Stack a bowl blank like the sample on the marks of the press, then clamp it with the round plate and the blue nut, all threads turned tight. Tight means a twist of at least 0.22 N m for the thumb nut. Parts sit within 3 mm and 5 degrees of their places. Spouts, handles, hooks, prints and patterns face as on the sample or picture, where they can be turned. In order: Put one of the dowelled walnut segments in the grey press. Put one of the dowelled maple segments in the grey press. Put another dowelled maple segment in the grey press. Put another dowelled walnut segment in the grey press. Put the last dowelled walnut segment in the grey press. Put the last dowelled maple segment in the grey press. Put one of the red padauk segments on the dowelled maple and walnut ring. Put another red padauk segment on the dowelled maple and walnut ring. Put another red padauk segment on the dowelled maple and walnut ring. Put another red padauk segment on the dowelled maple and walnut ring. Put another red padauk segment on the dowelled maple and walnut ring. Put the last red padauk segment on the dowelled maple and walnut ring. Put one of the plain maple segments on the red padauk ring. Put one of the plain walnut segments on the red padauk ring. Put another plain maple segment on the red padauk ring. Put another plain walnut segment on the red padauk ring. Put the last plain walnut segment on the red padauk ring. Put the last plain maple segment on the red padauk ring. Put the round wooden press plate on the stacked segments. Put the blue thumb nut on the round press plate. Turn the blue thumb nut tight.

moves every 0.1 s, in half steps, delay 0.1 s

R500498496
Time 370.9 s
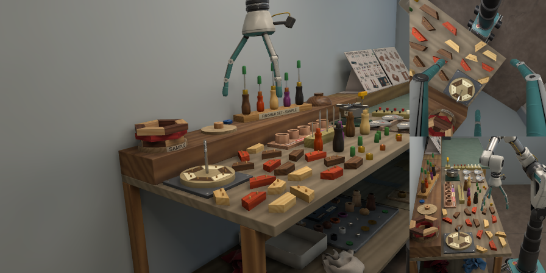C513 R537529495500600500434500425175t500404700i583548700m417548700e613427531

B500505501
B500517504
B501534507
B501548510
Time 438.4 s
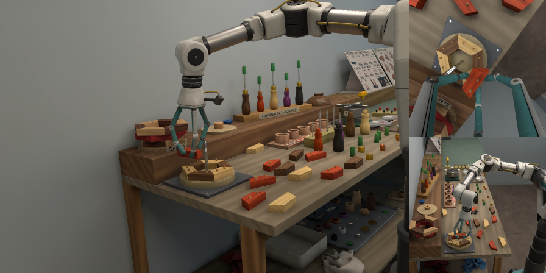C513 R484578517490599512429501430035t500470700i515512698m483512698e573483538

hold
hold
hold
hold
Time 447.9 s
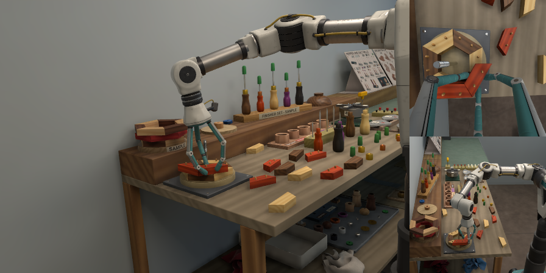C513 R498587512516599504526500403036t500470699i518512699m483512699e569492535

Rt500508498i500495499m500494499
R500500498t500503500i500498500m500498500
Rt500499500i501500500m499500500
R500494498t500499500i501501500m498501500
R502474498t500498500i502501500
R508452498t500498500i503501500m497501500
R542438497500496500500t500495500i507503500m493503500
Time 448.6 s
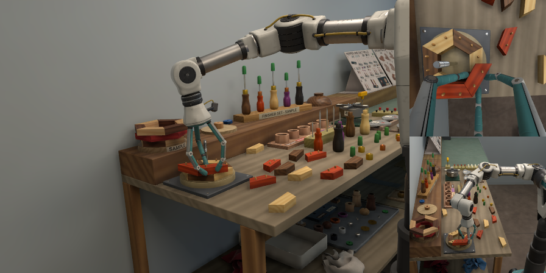C513 R498585512516599504526499403041t500467700i520514699m481513699e569490535

R584444499500490500500t500494500i510505500m489505500
R624472502500486502500t500497500
R644506501500482502500t500501500i505502501
R642544500500482500500t500503500
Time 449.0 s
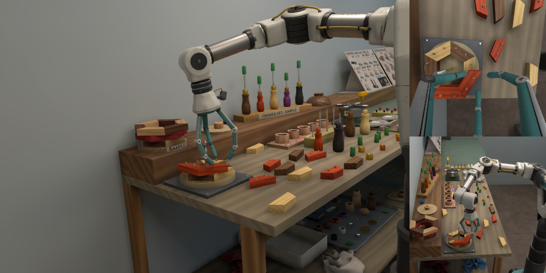C513 R515579513515599505532500405059t500462700i530518699m470518699e582484546

R626568498500484500500t500502500m499500500
R600572498500488498500
R576560497500492498500
R546536497
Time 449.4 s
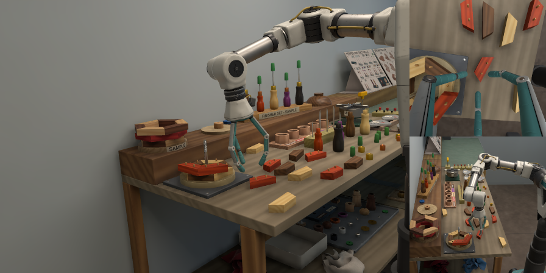C513 R533589513514599506540500408059t500464700i531519700m469518699e593487553

hold
R506504496500498500500
hold
hold
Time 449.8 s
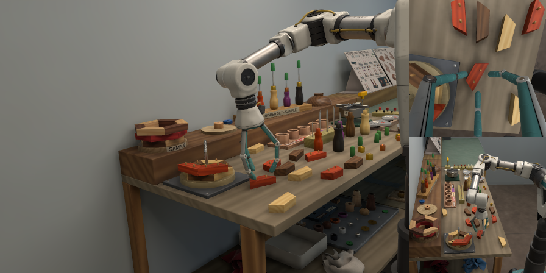C513 R535592513514599507541500409059t500464700i531519700m469518699e594488554

hold
R500514498e496504498
R500530500
R500542500
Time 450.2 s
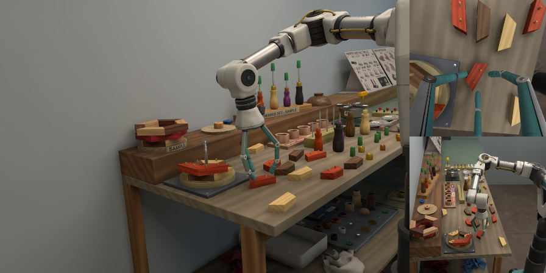C513 R535594513514599507541500409059t500464700i531519700m469518699e593489554

R500542498
R500528498
hold
hold
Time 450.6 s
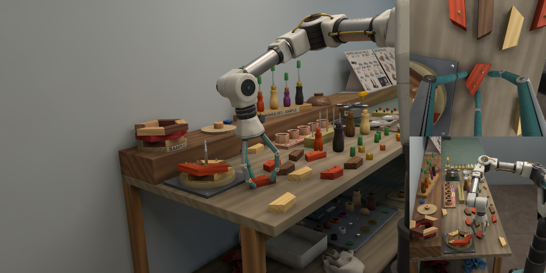C513 R535599513514599506541500409059t500464700i531519700m469518699e592492554

hold
Rt500503500i497498500m501499501
Rt500505500i495497500m503497501
Rt500505500i495497500m504497500
Rt500505500i495497500m505497500
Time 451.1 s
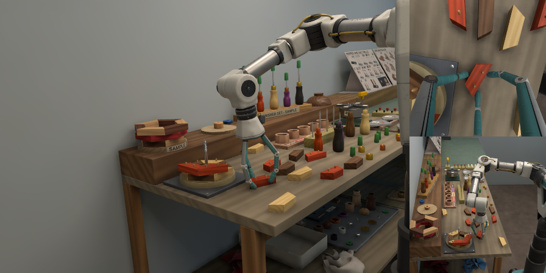C513 R535600513514599506541500409050t500469700i527516700m472516700e592492554

Rt500505500i495497500m505497500
Rt500501500i495497500m505498500
Ri500499500m505497500
Rm505496500
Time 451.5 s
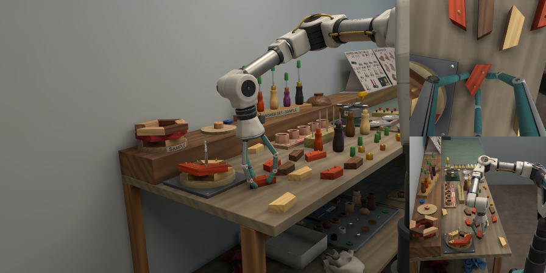C513 R535599513514599506541500409043t500469700i522514700m477514700e592492554

Rm501499500
Rt500506498i493495498m504497498
Rt500511497i488492496m509494496
Rt500510498m508493497
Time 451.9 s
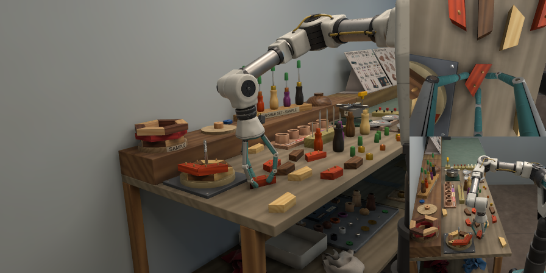C513 R535599513514599506541500409038t500470699i519513699m481514699e592492554

Rt500509498i495494498m505493498
Rt500508498i499493499m502493499
Rm501493499
R500494496i495494498m505494498
R500488496
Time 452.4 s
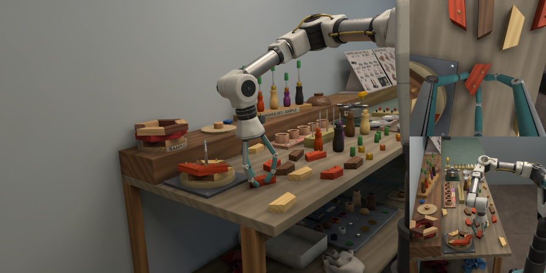C513 R535599513514599506541500409035t500470699i517512698m483512698e592492554

R500474498
R496456500500494500500
R478438508500474500500i497494499m503495499
R458422517500450500500
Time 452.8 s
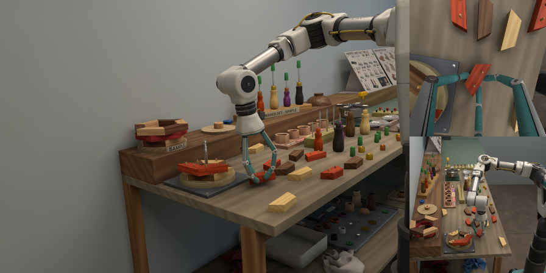C513 R534592514513599507547500412034t500470699i516512698m484512698e593489554

R438416527500426500500
R427416531500412500500
R423430535500408500500
R427450533502410500500
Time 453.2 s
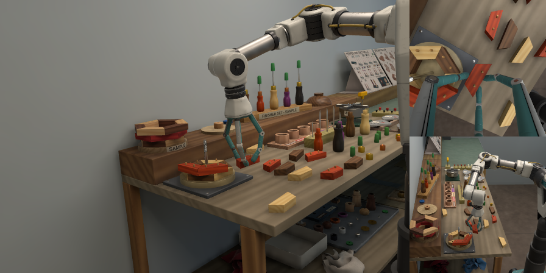C513 R523581519510599512578500438034t500470699i516512698m484513698e591483552

R439472529502424500500
R452488521502440500500
R470496513500462500500
hold
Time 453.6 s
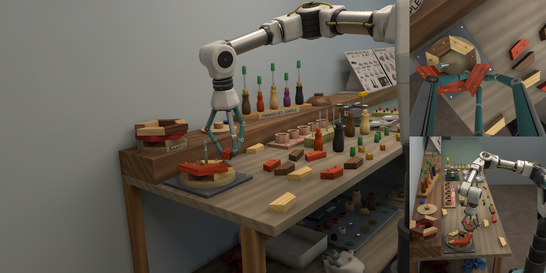C513 R514578524505599515596499471034t500470699i516512698m484513698e588483550

hold
hold
hold
R500510496504502502500e500514500
R500520496506502502500
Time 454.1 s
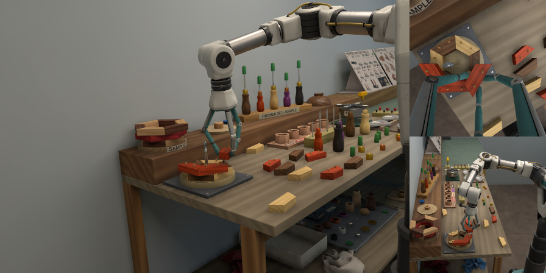C513 R514578524504599515596500474034t500470699i516512698m484513698e588483550

R498528494
R496526494
R496522494
R498520496
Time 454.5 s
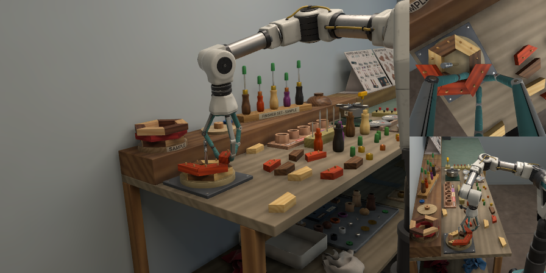C513 R513583524504598517596501473034t500470699i516512698m484513698e586486549

R500522498
R500524496
R502520496
Ri496494499m503494499
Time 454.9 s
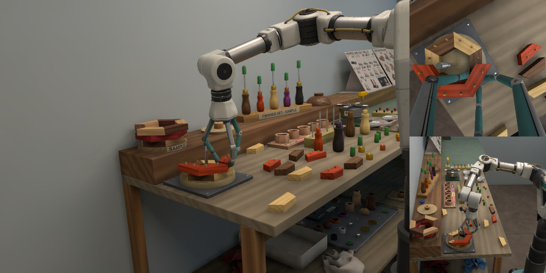C513 R513587524504598517596501473033t500470699i515512698m485513698e586488549

hold
hold
hold
Rt500504499i498497499m501497499
R500500498t500501500i501500500m499500500
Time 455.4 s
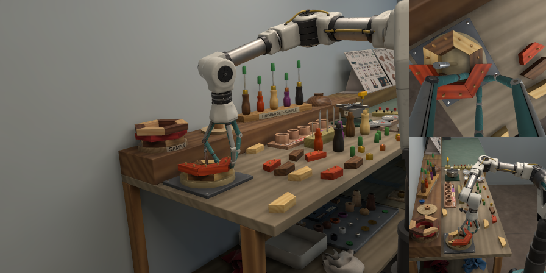C513 R513587524504598517596501473034t500469699i515513698m485513698e586488549

R500498498t500499500i501500500
R500492498t500499500i502501500m498501500
R500472496t500498500i503501500m497501500
R504450500t500497500i503501500m497501500
R524434514500506500500t500493500i512505501m488504501
